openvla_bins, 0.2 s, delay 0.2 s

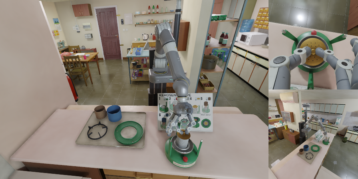R 299 248 784, 6 100 0, -100 6 4, 8, tips 0 -16 175, 30 96 176, 0 15 178, -30 94 176. Base. Camera 1761, -7 -86 -51

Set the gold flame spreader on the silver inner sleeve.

128 128 128 128 128 128 0 128 128 128 128 128 128 128 128 128 128 128 128 128 128 128
